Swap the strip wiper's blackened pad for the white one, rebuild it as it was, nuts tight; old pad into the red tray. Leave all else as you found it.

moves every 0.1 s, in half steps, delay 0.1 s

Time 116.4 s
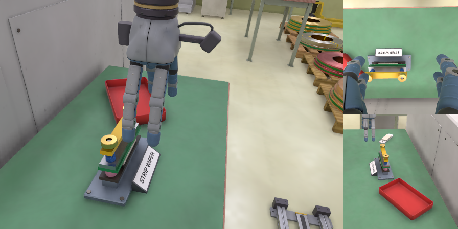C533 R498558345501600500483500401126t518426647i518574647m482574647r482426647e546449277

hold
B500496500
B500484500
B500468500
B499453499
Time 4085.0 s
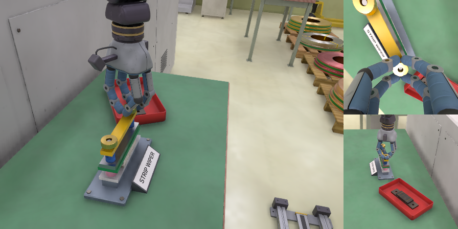C533 R483576376500600500431500572000t519492645i518508645m482507645r482491646e538457323

R500498498500614500500
R500498498498614500500
R500498500498614500500
R500498500498616500500
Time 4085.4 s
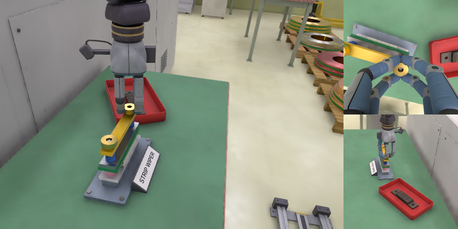C533 R483576376500600500504500600000t519492645i518508645m482508645r482491646e538457324

R500498500500616500500
R500498500500616500500
R500498498500614500500
R500498500500614500500
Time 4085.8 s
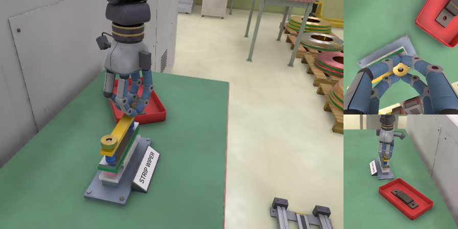C533 R483577376500600500568500573000t519492645i518508645m482507645r482491646e538457323

R500498500500614500500
R500498500498616500500
R500498500498616500500
R500498500498614498500
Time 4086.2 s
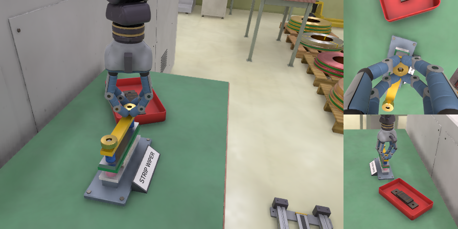C533 R483577376500600500600500492000t519492645i518508645m482507645r482491646e538457323

R500498500500606498500
R498498500500570500500
R500498500500530500500
hold
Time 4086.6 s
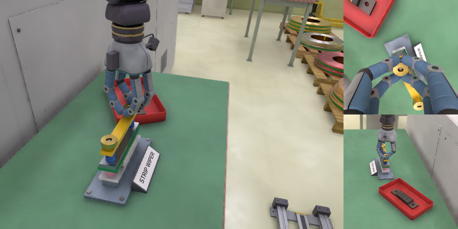C533 R483577376500600500583500444000t519492645i518508645m482507645r482492646e538457324

hold
R500498500500498500500i500490496m500491496
R500498500500494500500t499502499i500495498m500495498r500506497
R500498500500488500500t499495501i500503500m500504501r500497500
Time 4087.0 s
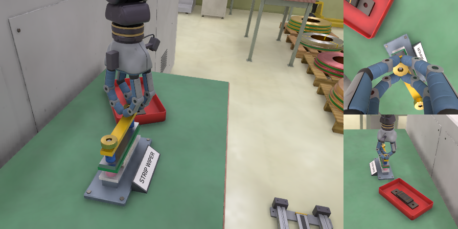C533 R483577376500600500584500445000t519492645i518509645m482507645r482491646e538457324

R500498500500480500500t499490502i500509501m500510502r500491501
R500498500500464500500t500490502i500510501m500511502r500491501
R500498500500444500500t500491501i500509501m500510501r500491501
R500500500500418502500t500496500i500504500m500505500r500496500
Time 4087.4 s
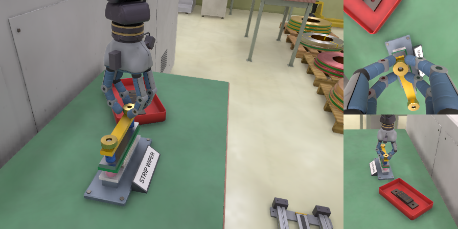C533 R483576376500600500595500467020t519482647i518518646m482517647r482482647e538457323

R500500500502398502500t500499500i500501500m500501500r500499500
R500500500502388500500t500501500i500499500
R500500500502386500500
R500502500500386500500t500501500
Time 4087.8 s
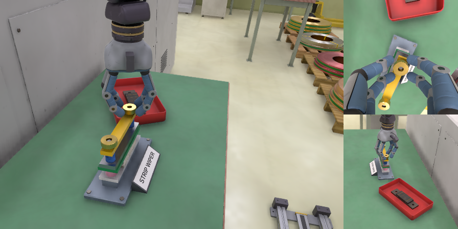C533 R483576376500600500591500540021t518481647i518519646m482519647r482481647e538456323

R500500500500386500500
R500500500500386500500
R500500500500386500500
R500500500500386500500
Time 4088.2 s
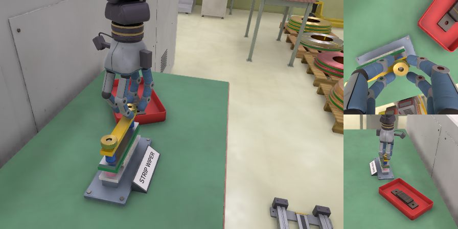C533 R483576376500600500535500594021t518482647i518518646m482519647r482481647e538457323

R500500500500386502500
R500500500500386502500
R500500500502386500500
R500500500502386500500
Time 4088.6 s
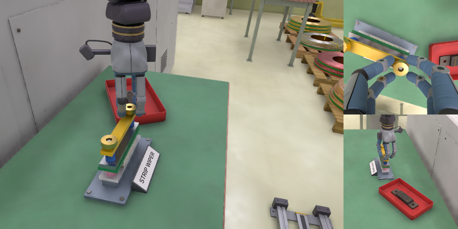C533 R483576376500600500467500594021t518482647i518518646m482519647r482481647e538456323

R500500500500386500500
R500500500500386500500
R500500500500386500500
R500500500500386500500
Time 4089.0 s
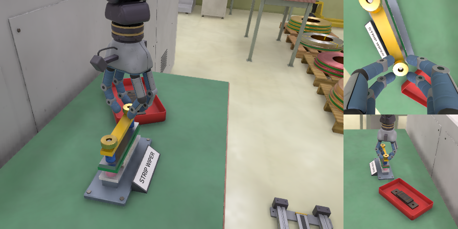C533 R483576376500600500405500532021t518482647i518518646m482519647r482481647e538456323

R500502500500386500500
R500500500502386502500
R500500500502386502500
R500500500500386500500
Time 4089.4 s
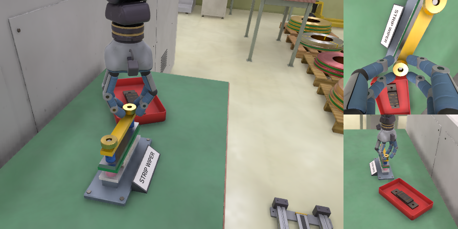C533 R483576376500600500411500455021t518482647i518518646m482519647r482481647e538456323

R500500500500386500500
R500500500500386500500
R500500500502386500500
R500500500502384500500
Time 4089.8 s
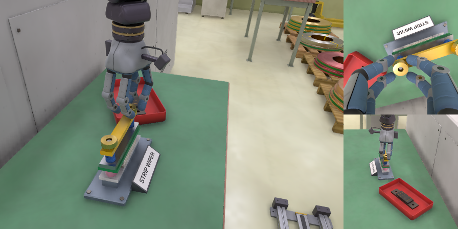C533 R483576376500600500470500405021t518482647i518518646m482519647r482481647e538457323

R500498500502386502500
R500500500500386500500
R500500500500394500500
R500500500500430500500
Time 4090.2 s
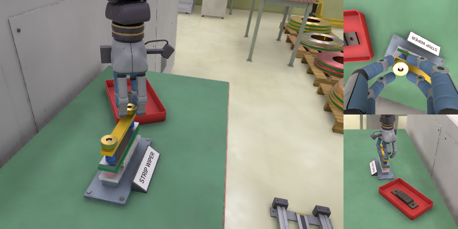C533 R483576376500600500547500411021t518482647i518518646m482519647r482481647e538457323

hold
R500500500500494500500
hold
hold
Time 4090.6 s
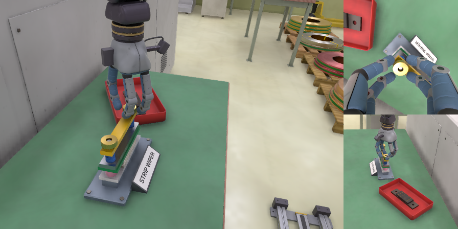C533 R483576376500600500558500418021t518482647i518518646m482519647r482481647e538457323

R500500500500510500500t500502500i500499500m500498500r500502500
R500500500500522500500t500505500i500495500m500495500r500505500
R500502500500542500500t500505500m500494500r500505500
R500502500500562500500t500505500i500495500m500494500r500505500
